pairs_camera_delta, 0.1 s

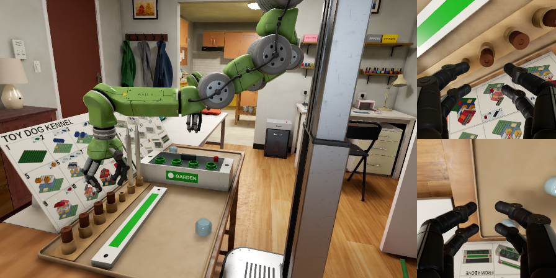R -76 -52 1293, -4 96 29, -25 27 -93, 24, tips 18 -20 146, 18 20 147, -18 20 147, -18 -20 146. L -311 132 740, -10 93 35, -71 18 -68, 47, tips 19 32 147, 18 -32 147, -18 -31 147, -18 31 146. Base. Camera 453, 3 -96 -29

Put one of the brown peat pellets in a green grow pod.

R: position x=+0 y=+0 z=+0 rotation rx=+0.0 ry=+0.0 rz=+0.1 grip=+1 thumb thumb_x=+0 thumb_y=+1 thumb_z=+0 index index_x=+0 index_y=+0 index_z=+0 middle middle_x=+0 middle_y=+0 middle_z=+0 ring ring_x=+0 ring_y=+0 ring_z=+0 | L: position x=+0 y=+7 z=+3 grip=-6 thumb thumb_x=+0 thumb_y=-5 thumb_z=+0 index index_x=+0 index_y=+6 index_z=-1 middle middle_x=+0 middle_y=+5 middle_z=+0 ring ring_x=+0 ring_y=-5 ring_z=+0 | base forward=+0 left=+0 turn_left=+0.0
